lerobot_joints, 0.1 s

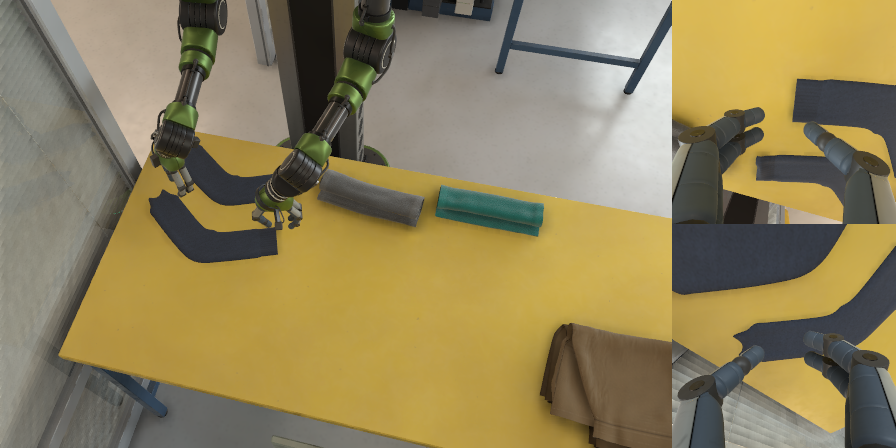R joints -6 -1 88 -31 -106 -49, 439 -243 910, 13 0 -99, 58 81 8, 40, tips 0 -29 145, 12 28 147, -12 28 146. L joints -15 4 82 36 -66 114, 492 50 911, 0 0 -100, 32 -95 0, 40, tips 0 29 145, 12 -28 146, -12 -28 146. Torso joints 828. Base. Camera 1196 413 2328, -45 -14 -88, -23 97 -3
{"right_j1.pos": -5.8, "right_j2.pos": -1.2, "right_j3.pos": 88.0, "right_j4.pos": -30.7, "right_j5.pos": -106.0, "right_j6.pos": -49.3, "right_grip.pos": 32, "right_thumb_x.pos": 0.0, "right_thumb_y.pos": -29.2, "right_thumb_z.pos": 145.1, "right_index_x.pos": 11.5, "right_index_y.pos": 28.2, "right_index_z.pos": 146.7, "right_middle_x.pos": -11.5, "right_middle_y.pos": 28.2, "right_middle_z.pos": 146.4, "left_j1.pos": -14.8, "left_j2.pos": 3.7, "left_j3.pos": 82.0, "left_j4.pos": 36.0, "left_j5.pos": -65.6, "left_j6.pos": 114.4, "left_grip.pos": 32, "left_thumb_x.pos": 0.0, "left_thumb_y.pos": 29.1, "left_thumb_z.pos": 145.2, "left_index_x.pos": 11.5, "left_index_y.pos": -27.9, "left_index_z.pos": 146.3, "left_middle_x.pos": -11.5, "left_middle_y.pos": -28.2, "left_middle_z.pos": 146.4, "t1.pos": 828.3, "forward.pos": 0.0, "left.pos": 0.0, "turn_left.pos": 0.0}

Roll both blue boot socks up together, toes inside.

{"right_j1.pos": -5.9, "right_j2.pos": -1.2, "right_j3.pos": 88.1, "right_j4.pos": -30.7, "right_j5.pos": -106.1, "right_j6.pos": -49.2, "right_grip.pos": 32, "right_thumb_x.pos": 0.0, "right_thumb_y.pos": -29.3, "right_thumb_z.pos": 145.1, "right_index_x.pos": 11.5, "right_index_y.pos": 28.3, "right_index_z.pos": 146.6, "right_middle_x.pos": -11.5, "right_middle_y.pos": 28.3, "right_middle_z.pos": 146.4, "left_j1.pos": -14.7, "left_j2.pos": 3.6, "left_j3.pos": 82.1, "left_j4.pos": 36.2, "left_j5.pos": -65.6, "left_j6.pos": 114.2, "left_grip.pos": 32, "left_thumb_x.pos": 0.0, "left_thumb_y.pos": 29.2, "left_thumb_z.pos": 145.1, "left_index_x.pos": 11.5, "left_index_y.pos": -28.5, "left_index_z.pos": 146.2, "left_middle_x.pos": -11.5, "left_middle_y.pos": -28.3, "left_middle_z.pos": 146.3, "t1.pos": 828.4, "forward.pos": 8.3, "left.pos": -37.0, "turn_left.pos": 0.0}
